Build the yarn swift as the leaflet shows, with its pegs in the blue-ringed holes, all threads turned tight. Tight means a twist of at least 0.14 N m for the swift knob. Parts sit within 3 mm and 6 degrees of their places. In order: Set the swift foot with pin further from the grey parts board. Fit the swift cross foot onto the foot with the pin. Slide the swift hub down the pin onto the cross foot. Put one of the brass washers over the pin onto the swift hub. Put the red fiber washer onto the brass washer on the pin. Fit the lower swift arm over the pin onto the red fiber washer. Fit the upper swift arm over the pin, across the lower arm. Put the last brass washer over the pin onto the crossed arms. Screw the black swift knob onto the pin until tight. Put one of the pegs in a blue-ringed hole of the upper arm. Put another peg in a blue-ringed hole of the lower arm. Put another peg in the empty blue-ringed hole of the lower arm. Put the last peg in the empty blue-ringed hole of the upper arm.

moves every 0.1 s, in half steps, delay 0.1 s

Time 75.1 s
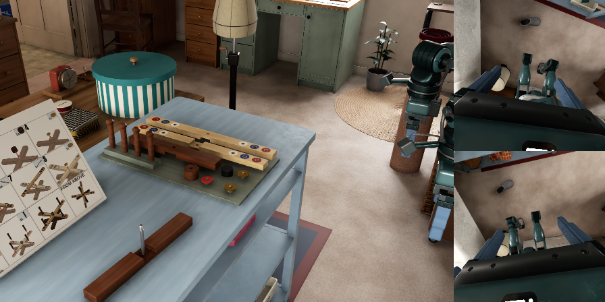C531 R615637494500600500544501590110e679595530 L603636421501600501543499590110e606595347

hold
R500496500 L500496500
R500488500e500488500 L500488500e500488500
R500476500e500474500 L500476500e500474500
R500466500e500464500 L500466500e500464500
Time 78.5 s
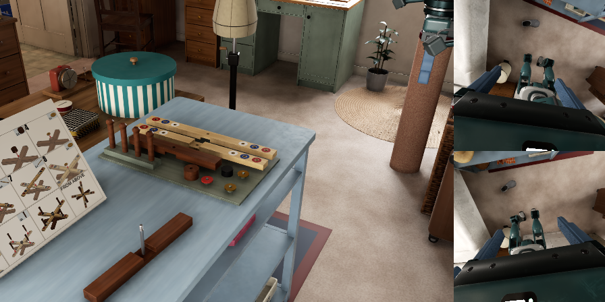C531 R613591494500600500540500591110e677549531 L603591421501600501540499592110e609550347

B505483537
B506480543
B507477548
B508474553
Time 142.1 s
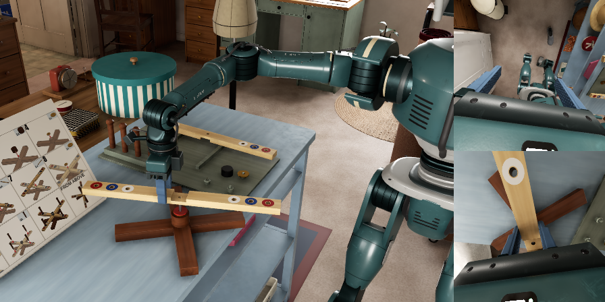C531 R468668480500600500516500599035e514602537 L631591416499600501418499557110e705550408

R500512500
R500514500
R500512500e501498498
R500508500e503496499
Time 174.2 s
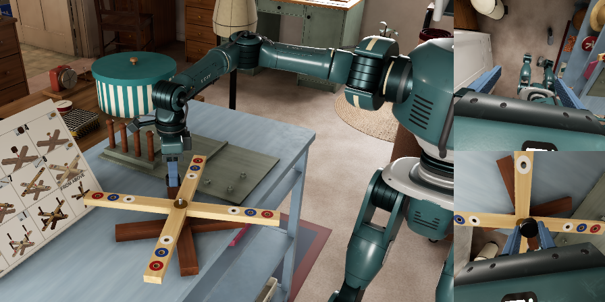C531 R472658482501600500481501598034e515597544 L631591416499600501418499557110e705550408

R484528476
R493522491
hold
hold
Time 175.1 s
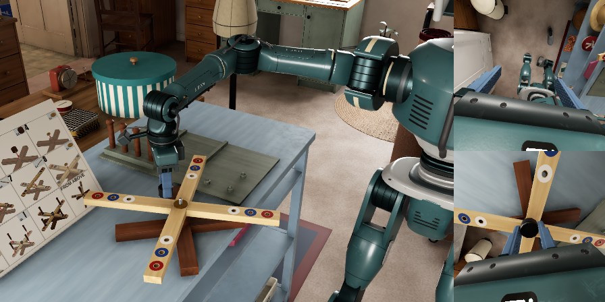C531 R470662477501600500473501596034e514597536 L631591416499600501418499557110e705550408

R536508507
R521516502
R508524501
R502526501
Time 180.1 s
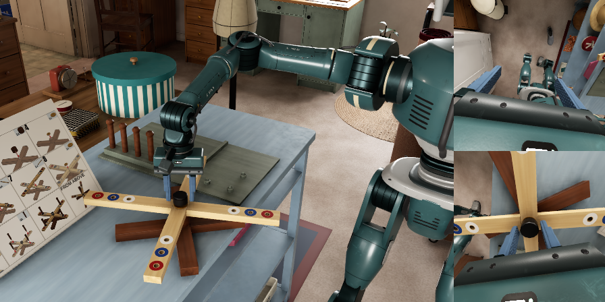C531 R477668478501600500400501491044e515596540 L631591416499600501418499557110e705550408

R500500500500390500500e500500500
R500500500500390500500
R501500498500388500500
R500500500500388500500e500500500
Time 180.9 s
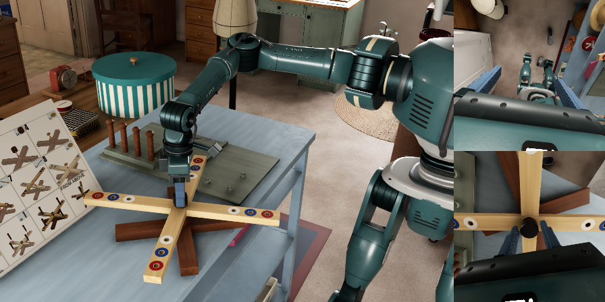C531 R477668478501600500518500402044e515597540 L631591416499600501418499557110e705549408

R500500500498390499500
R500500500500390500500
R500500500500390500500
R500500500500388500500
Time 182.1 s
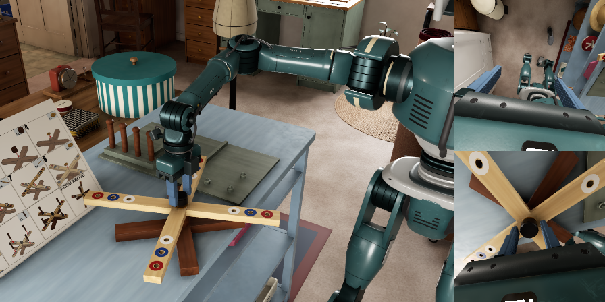C531 R477668478501600500545500589044e515599541 L631591416499600501418499557110e705549408

R501498498500390500500
R500500500500390500500
R500502500500390500500
R499500502500396500500
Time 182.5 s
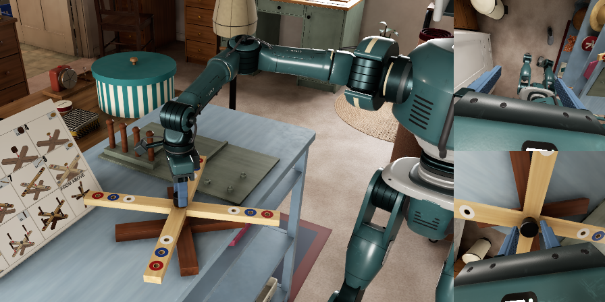C531 R477668478501600500463500593044e515599541 L631591416499600501418499557110e705550408

R500500500500436500500e502494501
R500500500500478500500
hold
hold
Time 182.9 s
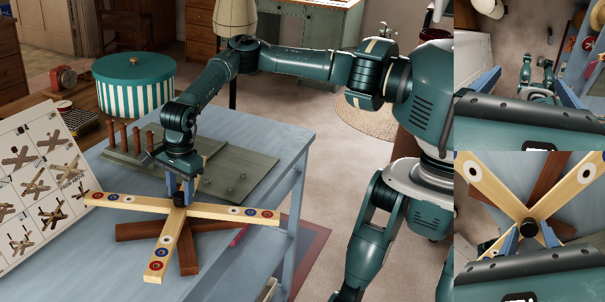C531 R477668478501600500423501564044e515598541 L631591416499600501418499557110e705550408

R500500500500500500460
R500500500500500500460
R500500500500500500460
R500500500500500500464
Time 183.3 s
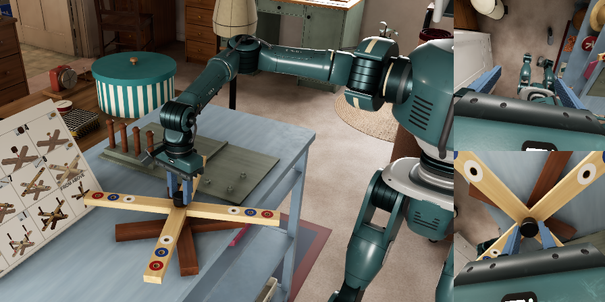C531 R477668478501600500423501564035e515598540 L631591416499600501418499557110e705550408

hold
R500502500
R500502500500508500500
R500504500500546500500
R500504500500588500500
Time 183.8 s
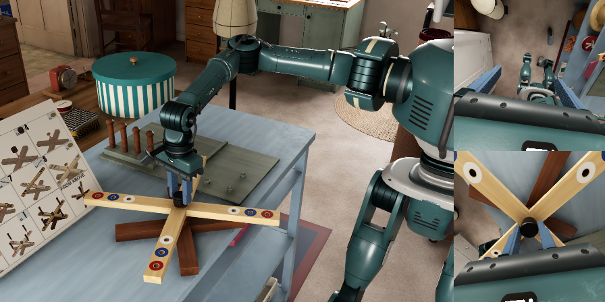C531 R477668478501600500428501569034e515598540 L631591416499600501418499557110e705550408

R500504500500608500500
R500502500500612500500
R500502500500612500500e500496500
R500502500500610500500
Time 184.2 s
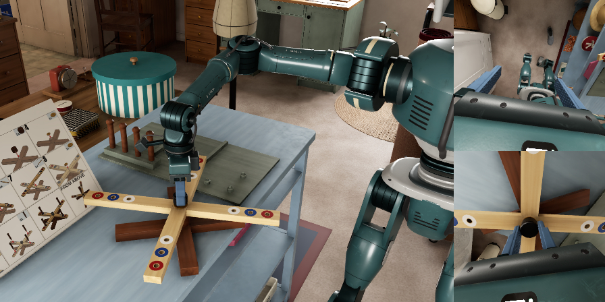C531 R477668478501600500499500600034e515599541 L631591416499600501418499557110e705550408

R500502500500610500500
R499502502500612500500
R499502502501612498500e501494498
R499502502501610498500
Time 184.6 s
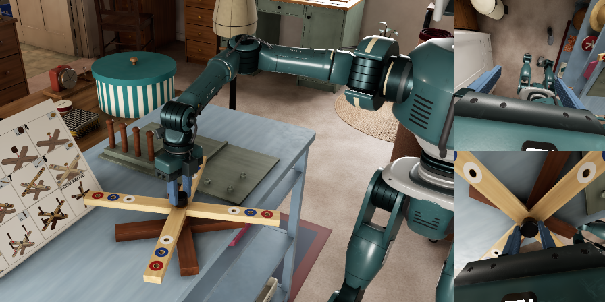C531 R477668478500600499573500568034e515599541 L631591416499600501418499557110e705550408

R499502502501610498500
R499502502501612498500
R501502503501612498500
R502502501501610498500
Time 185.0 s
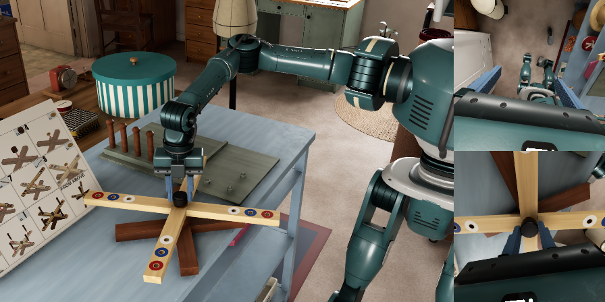C531 R477668478500600499600500492034e515598541 L631591416499600501418499557110e705550408

R502502501501612498500e500490496
R502502501501612498500
R502502501501610498500
R502502501501608498500
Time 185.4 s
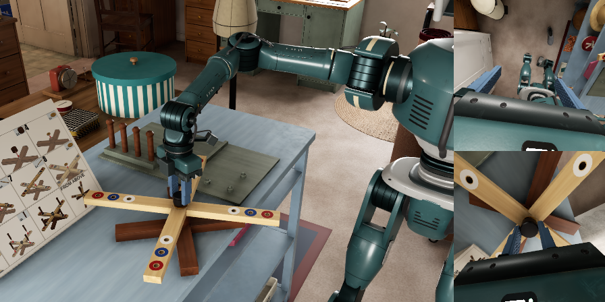C531 R477668478500600499561500420034e515597540 L631591416499600501418499557110e705550408

R502502501501612498500
R502502501501612498500
R502502501501612498500
R502502501500610500500e499496497
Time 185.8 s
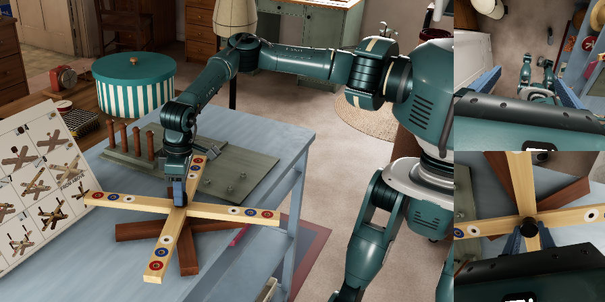C531 R477668478500600500482500402034e515597540 L631591416499600501418499557110e705550408

R502502501500610500500
R502502501500610500500
R500500500500610500500
R500500500500610500500e501492498
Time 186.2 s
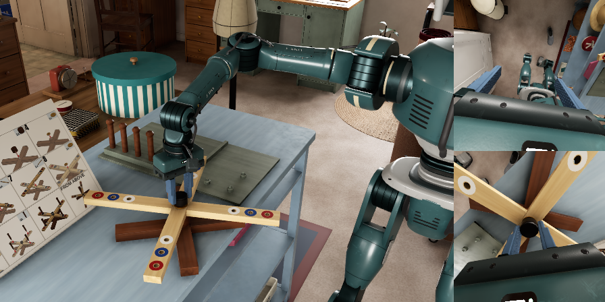C531 R477668478500600500415500447034e515597540 L631591416499600501418499557110e705550408

R500500500500612500500
R501500498500602500500
R500500500500564500500
R500500500500524500500
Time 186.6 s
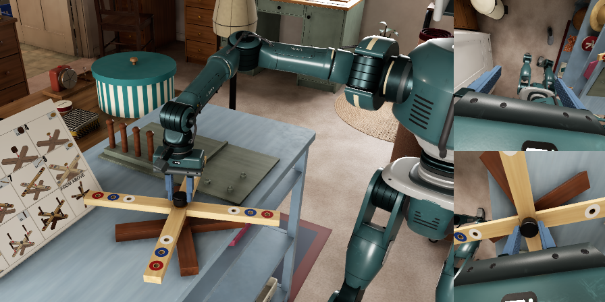C531 R477668478501600500402501521034e515596540 L631591416499600501418499557110e705550408

hold
hold
R500500500500500500510
hold
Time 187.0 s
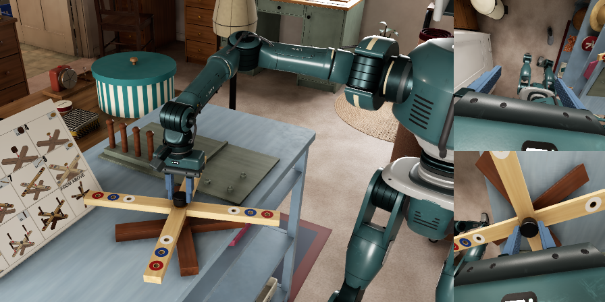C531 R477668478501600500403501525034e515596540 L631591416499600501418499557110e705550408

hold
hold
R500500500500492500500
R500500500500454500500
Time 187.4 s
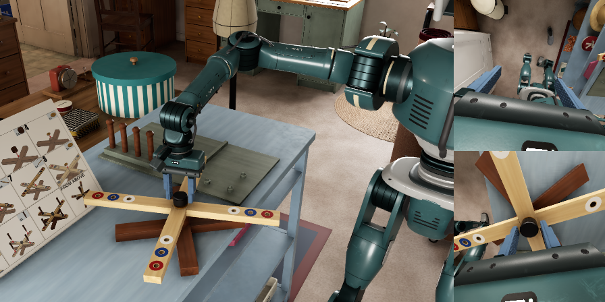C531 R477668478501600500403501525044e515596540 L631591416499600501418499557110e705550408

R500500500500412500500
R500500500500394500500e500500500
R500500500500390500500
R501500498500390500500
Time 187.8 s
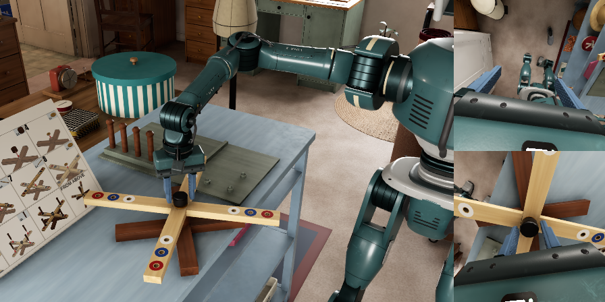C531 R477668478501600500408501462044e515596540 L631591416499600501418499557110e705550408

R500502500500390500500
R500500500498390499500e500500500
R500500500498388499500
R500500500499390502500
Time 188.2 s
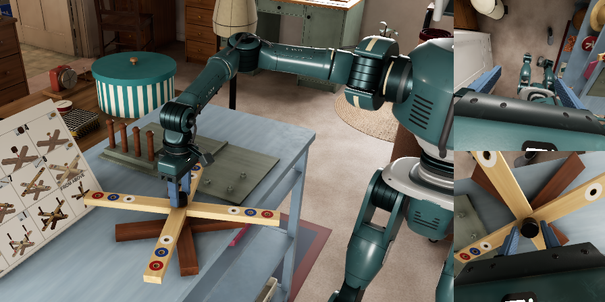C531 R477669478501600500466500406044e515597540 L631591416499600501418499557110e705550408

R500500500500390500500
R500500500500390500500e499498497
R500500500500390500500
R500500500500388500500
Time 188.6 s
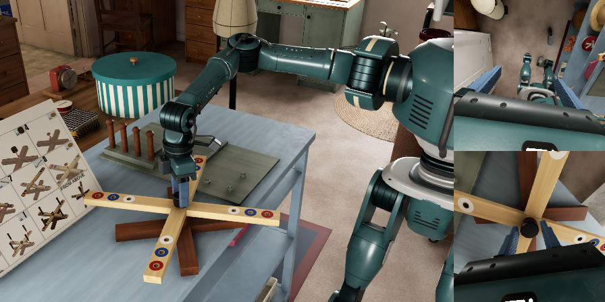C531 R477668478501600500547500412044e515597540 L631591416499600501418499557110e705550408

R500500500500390500500
R500500500500390500500
R500500500498390499500e500500500
R500500500498390499500
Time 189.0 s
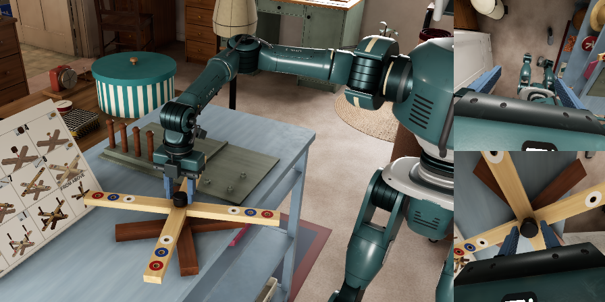C531 R477668478501600500597499476044e515598540 L631591416499600501418499557110e705550408

R500500500500390500500
R500500500500388500500
R500500500500390500500e502494501
R500500500500390500500
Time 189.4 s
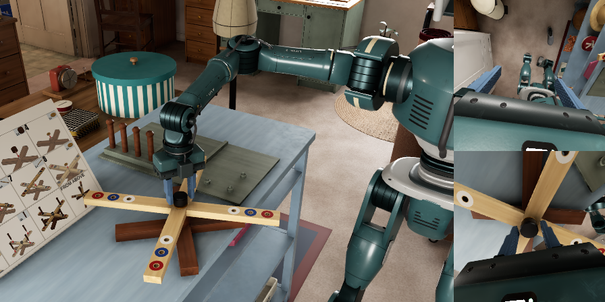C531 R477668478501600500583499556044e515599540 L631591416499600501418499557110e705550408

R500500500500390500500
R500502500500388500500
R500500500498390499500
R500500500498390499500
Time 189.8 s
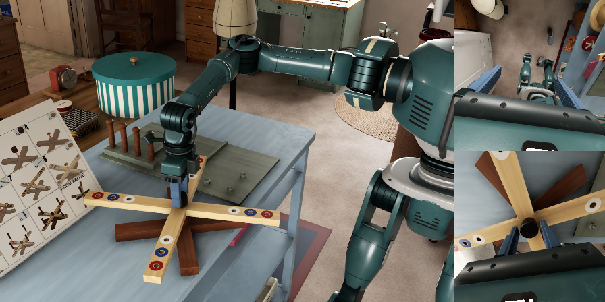C531 R477668478500600500515500599044e515599540 L631591416499600501418499557110e705550408

R500500500500390500500e500498500
R500500500500390500500
R500500500500396500500
R499502502500436500500
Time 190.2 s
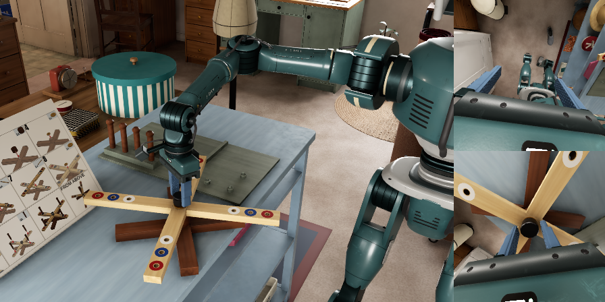C531 R477668478501600500437501578044e515599540 L631591416499600501418499557110e705549408

R500500500500478500500
hold
hold
R500500500500500500460
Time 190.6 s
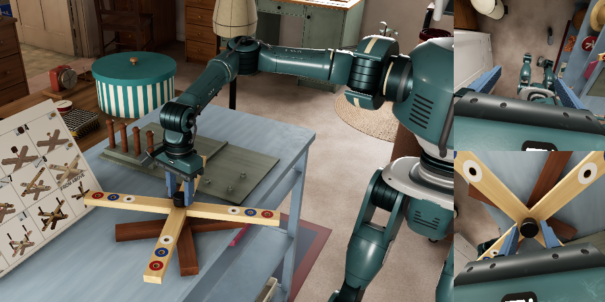C531 R477668478501600500424501565044e515599541 L631591416499600501418499557110e705549407

R500500500500500500460
R500500500500500500461
hold
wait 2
R500502500500508500500
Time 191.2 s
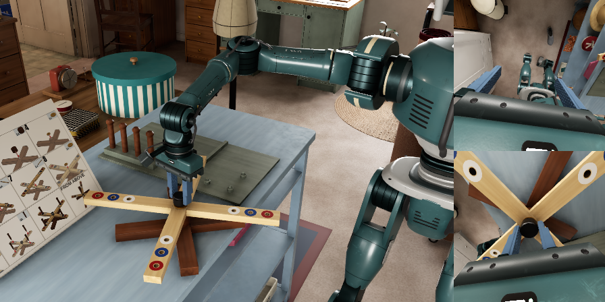C531 R477669478501600500424501564034e515599541 L631591416499600501418499557110e705549408

R500502500500546500500
R500502500500588500500e501492498
R500502500500606500500
R500502500500610500500
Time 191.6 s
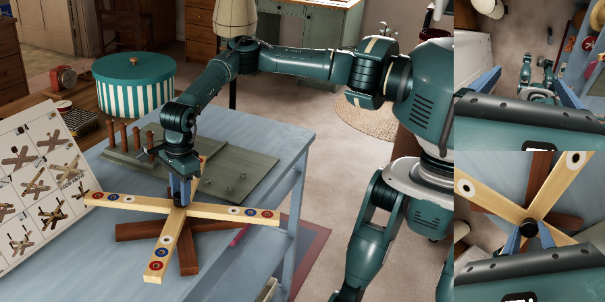C531 R477669478501600500449501586034e515599540 L631591416499600501418499557110e705550408

R500502500500610500500
R500502500502610501500
R499502502502610501500
R499502502500610500500e499496497
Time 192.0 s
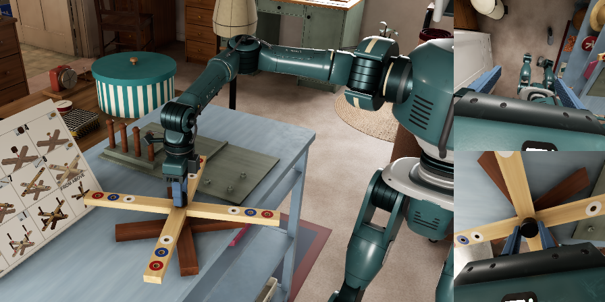C531 R477669478500600500530500595034e515599541 L631591416499600501418499557110e705550408

R499502502501610498500
R499500502501612498500
R499500502501612498500
R500500500501610498500
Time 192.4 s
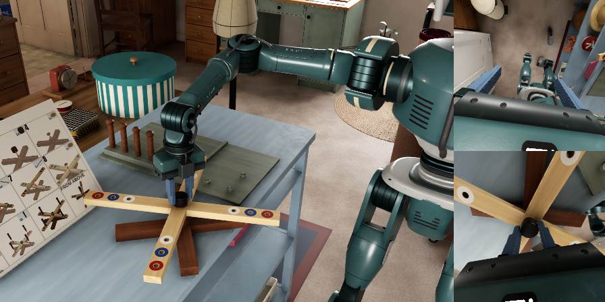C531 R477669478500600499591500542034e515598541 L631591416499600501418499557110e705550408

R500500500501610498500e500494496
R502500501501612498500
R502500501501610498500
R502500501501610498500
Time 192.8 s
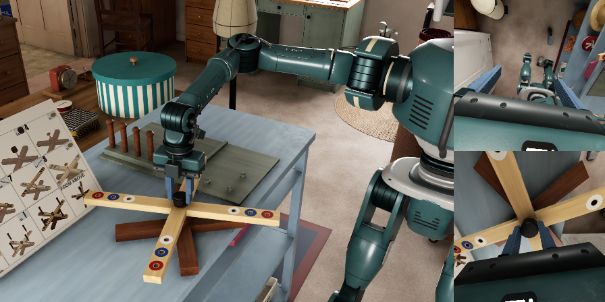C531 R477669478500600499592500461034e515598541 L631591416499600501418499557110e705550408

R502500501501610498500e500492496
R502500501501612498500
R502500501501612498500
R502500501500608500500
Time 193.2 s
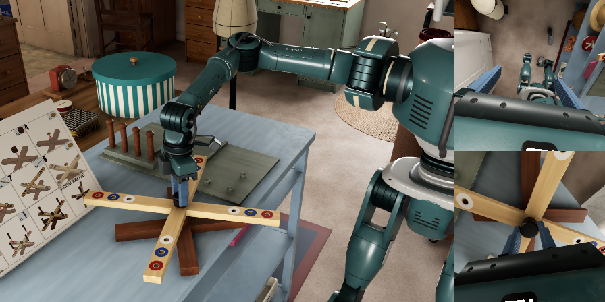C531 R477669478500600500533500405034e515597540 L631591416499600501418499557110e705550408

R502500501500610500500
R502500501500612500500
R500500500500612500500e501492498
R501500498500610500500
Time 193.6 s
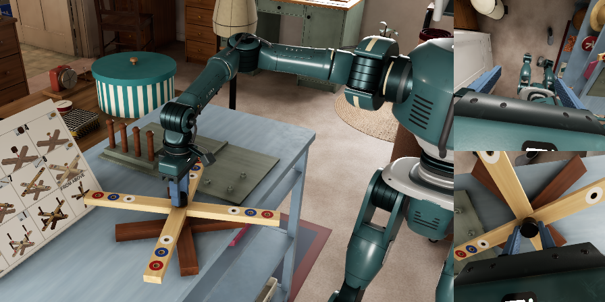C531 R477669478500600500452500412034e515597540 L631591416499600501418499557110e705550408

R501500498500610500500
R500500500500610500500
R500500500500610500500
R500500500500602500500
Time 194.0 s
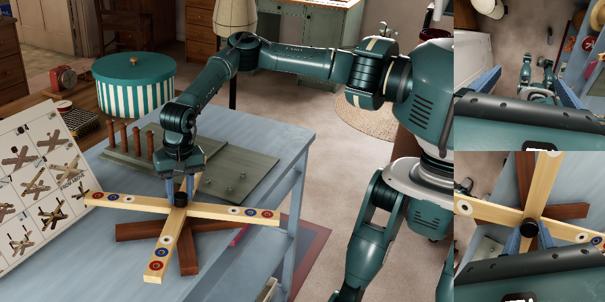C531 R477669478501600500403501476034e515596540 L631591416499600501418499557110e705550408

R500498500499566502500
hold
R500498500500504500500
Re501492498
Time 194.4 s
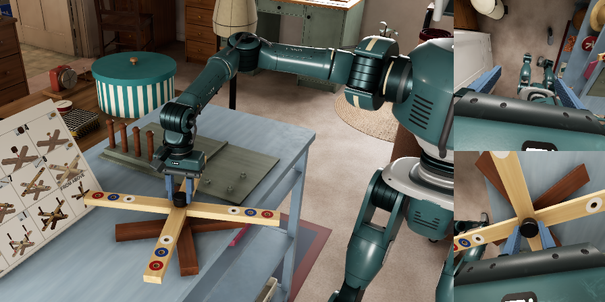C531 R477669478501600500403501525034e515597540 L631591416499600501418499557110e705550408

hold
hold
R500498500500500500510
hold
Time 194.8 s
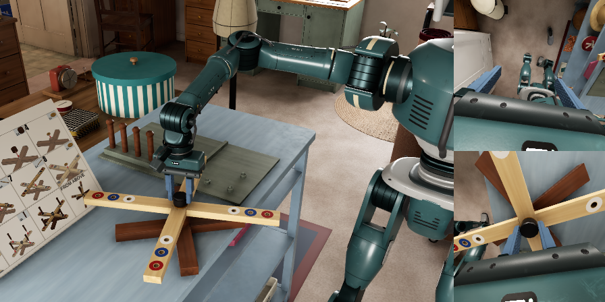C531 R477669478501600500403501525034e515596540 L631591416499600501418499557110e705550408

hold
hold
R500502500500492500500
R500502500500454500500
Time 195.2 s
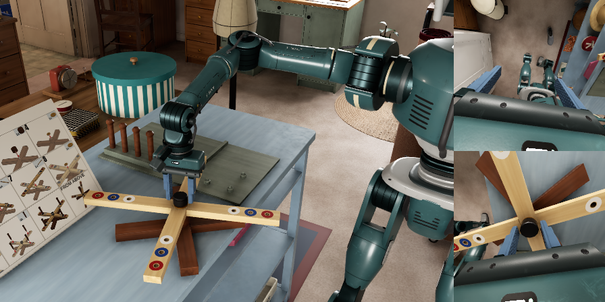C531 R477669478501600500403501525044e515596540 L631591416499600501418499557110e705550408

R500500500500412500500
R499500502500394500500
R500500500499390502500
R500500500500390500500e500500500
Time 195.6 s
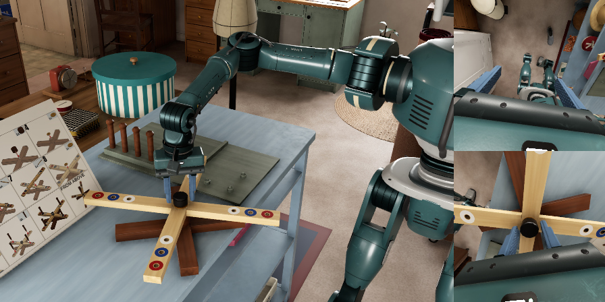C531 R477669478501600500404501471044e515597540 L631591416499600501418499557110e705550408

R501500498500388500500
R501500498500388500500
R500500500500388500500
R499500502500392500500e500500500
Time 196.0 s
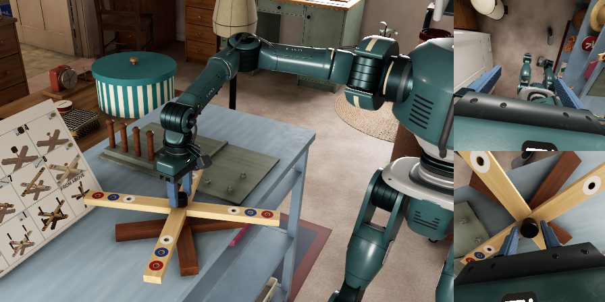C531 R477669478501600500458500409044e515597540 L631591416499600501418499557110e705550408

R499500502500390500500
R501500498498390499500
R500500500498390499500e500498500
R499500502500390500500
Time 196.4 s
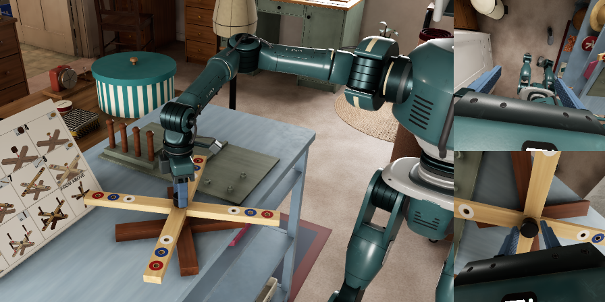C531 R477669478501600500538500408044e515598540 L631591416499600501418499557110e705550408

R500500500500390500500
R501502498500390500500
R500500500500388500500
R500500500500390500500e500500500
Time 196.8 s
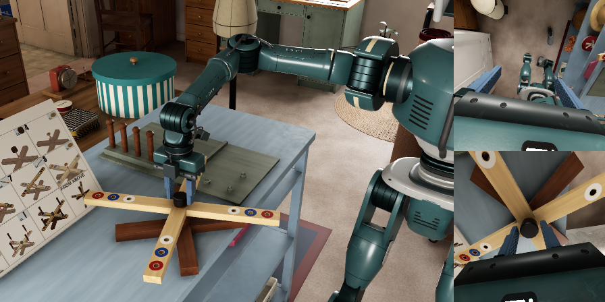C531 R477669478501600500594499466044e515598540 L631591416499600501418499557110e705550408

R500500500498390499500
R500500500498390499500
R500500500500390500500
R500500500500388500500e502494501
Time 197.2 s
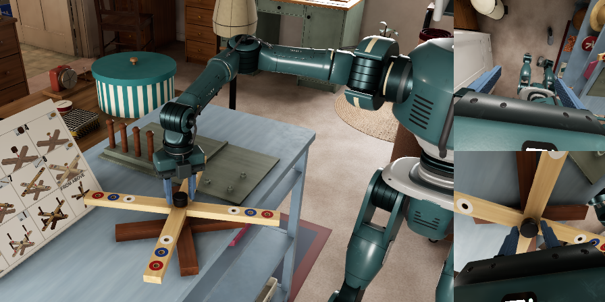C531 R477669478501600500589499546044e515599540 L631591416499600501418499557110e705550408

R500500500500390500500
R500498500500390500500
R500500500500390500500
R500502500498390499500
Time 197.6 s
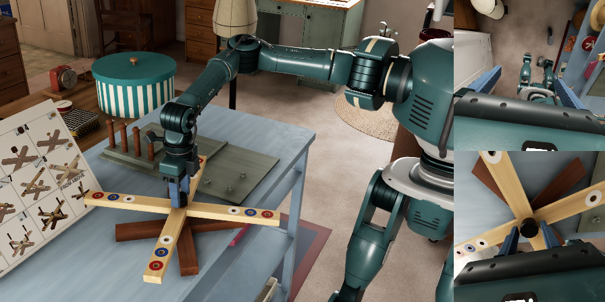C531 R477669478501600500525500597044e515598540 L631591416499600501418499557110e705550408

R500500500498390499500
R500500500500390500500e502494501
R500500500500398500500
R501500498500436500500
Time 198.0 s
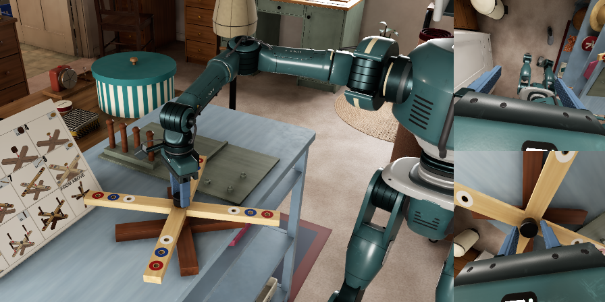C531 R477669478501600500445501584044e515599541 L631591416499600501418499557110e705550408

R500502500500476500500
hold
hold
R500498500500502500460
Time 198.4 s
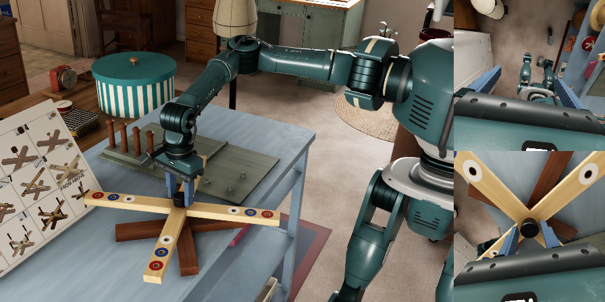C531 R477669478501600500423501564044e515599540 L631591416499600501418499557110e705550408

R500498500500500500460
R500500500500500500460
R500500500500500500465
hold
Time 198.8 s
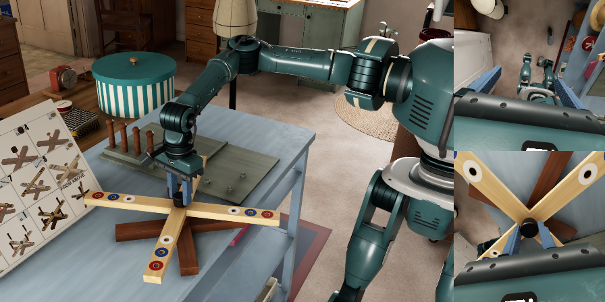C531 R477669478501600500424501564034e515599540 L631591416499600501418499557110e705550408

R500502500
R500502500500508500500
R500502500500546500500
R500502500500588500500
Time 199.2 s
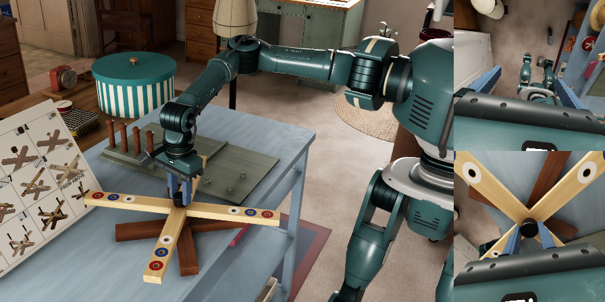C531 R477669478501600500428501570034e515599540 L631591416499600501418499557110e705550408

R500502500500606500500
R500502500502610501500
R500502500502610501500e500492496
R500502500500610500500
